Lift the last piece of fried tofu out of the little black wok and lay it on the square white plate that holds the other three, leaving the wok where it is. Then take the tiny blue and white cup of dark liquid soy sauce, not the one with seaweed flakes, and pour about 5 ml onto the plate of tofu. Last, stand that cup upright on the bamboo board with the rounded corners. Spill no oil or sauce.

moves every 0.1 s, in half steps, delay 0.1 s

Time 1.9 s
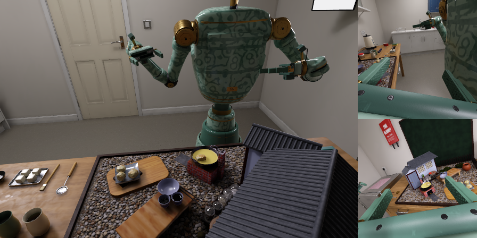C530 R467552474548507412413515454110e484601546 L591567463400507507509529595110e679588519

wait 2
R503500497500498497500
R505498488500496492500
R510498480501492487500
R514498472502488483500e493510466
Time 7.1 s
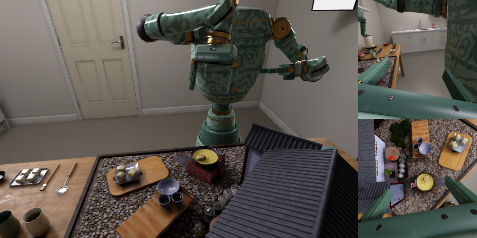C530 R520558386481589459415506553110e471520449 L591567463400507507509529595110e680589519

R499540499e497532492 L501538499e515524495
R500550497e495542490 L500548500e513532498
R500554500e495546490 L500554500e511536499
R501548501e495544490 L499548501501500501500e510536498
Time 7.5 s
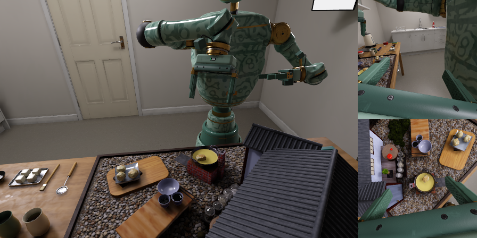C530 R520568385481590460415506553110e470528447 L591576463401507507509529595110e683595518

R501542501501500501500e497540489 L500540500e510536495
R500542500e497542489 L500542500e508536497
R500540500e495540490 L500540500e508536497
R500540500e492540490 L500540503e508536497
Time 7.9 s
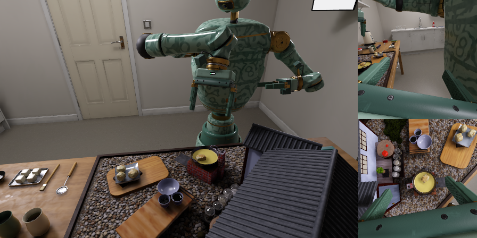C530 R520578385481590460415505553110e469537445 L591586463400507507509528596110e684603518

R499542501e492542490 L500542503e508538497
R499542501e492542490 L500542500e507538495
R501538501e492540490 L500538500e507536495
R500536503e494538489 L500538503e510534495
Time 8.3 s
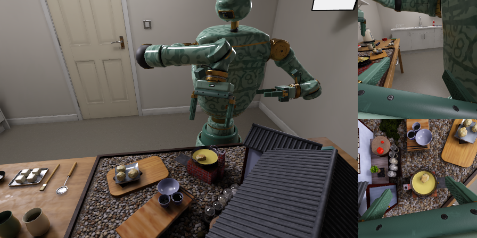C530 R520587385481590460415505553110e468546443 L591595463400507507509528596110e686611517

R500532503e492538490 L500536503e511534494
R499524501499500499500e492534490 L500526503e511532491
R500510503 L500512503499500499500e508518494
Le503504497
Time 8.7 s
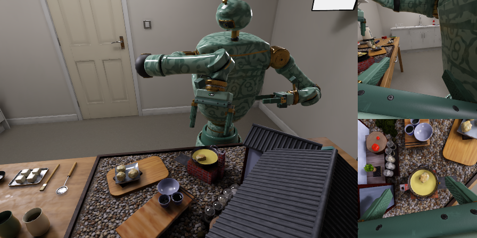C530 R520593386481589459415506553110e466552441 L592602463400507507509528596110e688617516

R500496503
hold
hold
R500504500500502500460
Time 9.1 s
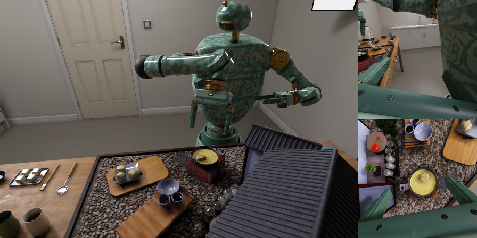C530 R520593386481589459415506553110e466552441 L591602463401507507509529595110e688616516

R499506501500508500460
R494512500499516499460
R493518499499526499465
R490522499499532499500e512500492
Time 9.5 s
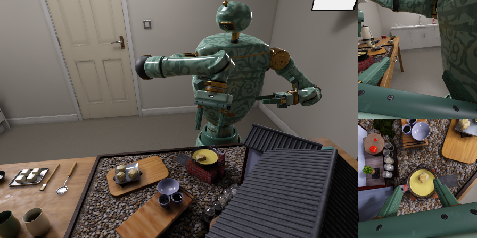C530 R519595386479589460420507560051e467553440 L591602463401507507509529595110e688616516

R490522499497536497500e510494495
R489522501497536497500e511498494
R490524502498536496500e511500494
R492524500498536496500e515498492
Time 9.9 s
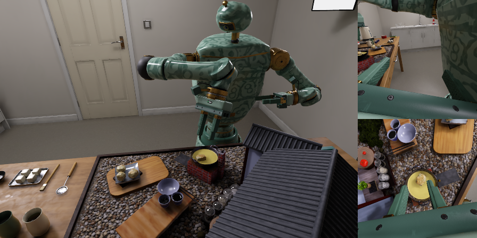C530 R517600385471589466438510578039e470553439 L591602463401507507509529595110e688616516

R492524500497536497500e515498492
R492522500499532499500e514508491
R493516502499524499500
R494510500499516499500
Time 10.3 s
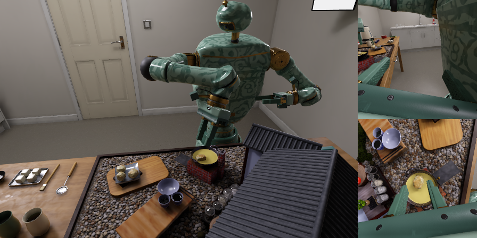C530 R515605385465590473460512591039e472554437 L592602463401507507509529595110e688616516

hold
hold
hold
R501514496e506500497
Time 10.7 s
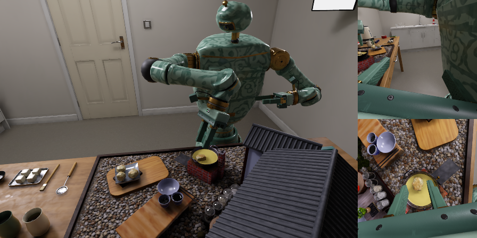C530 R515605385464590474464513593039e473554437 L591602463401507507509529595110e688616516

R501528490e511502494
R502534489
R501530490
R500528494
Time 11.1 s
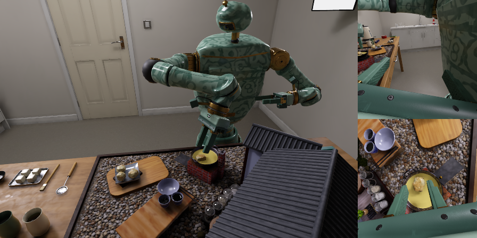C530 R515610383464590474464512593039e474555436 L592602463401507507509529595110e688616516

R499524499500502500500
R499524501
R499520501
R499512501
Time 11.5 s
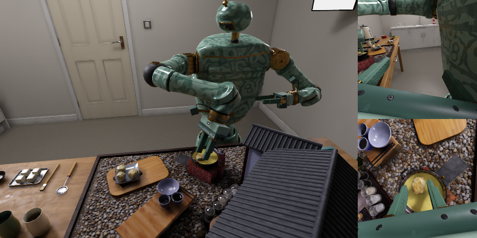C530 R515617382464590474465512593039e474559435 L591602463401507507509529595110e688616516

hold
hold
R500498500500500500494
hold
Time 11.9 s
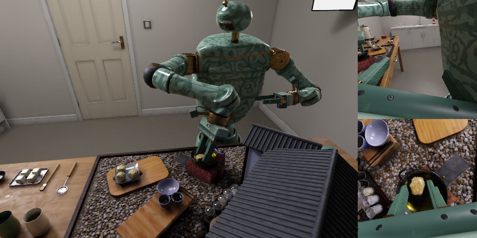C530 R515618382464590474465512593033e474559435 L591602463401507507509529595110e688616516

hold
hold
R500500500500500500493
hold
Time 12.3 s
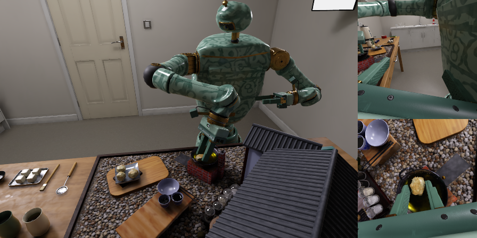C530 R515618382464590474465512593026e474559435 L591602463401507507509529595110e688616516

hold
R500498503500500500494
hold
hold
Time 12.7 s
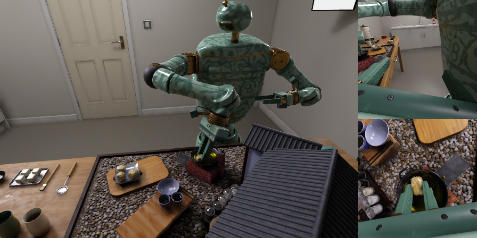C530 R515618383464590475465512593021e475559435 L591602463401507507509529595110e688616516

hold
R500490500
R500480500
R500474500
